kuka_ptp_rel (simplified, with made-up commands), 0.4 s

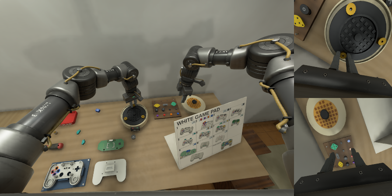R joints 100 21 -120 78 -66 12 55, 624 -249 157, 0 0 -100, -100 -5 0, 50. L joints 83 1 -106 50 -72 4 -8, 636 72 77, 0 1 -100, -52 86 1, 19. Torso joints 804. Base. Camera 155 -29 701, 65 1 -76, -1 -100 -2

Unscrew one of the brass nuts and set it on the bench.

R: PTP_REL {A1 0.10, A2 0.05, A3 0.03, A4 0.09, A5 -0.06, A6 0.04, A7 0.01}
L: PTP_REL {A1 0.14, A2 -0.03, A3 -0.13, A4 -0.66, A5 0.18, A6 1.04, A7 49.95}
L: GRIP(0.0)
SET_torso({t1 -1.0})
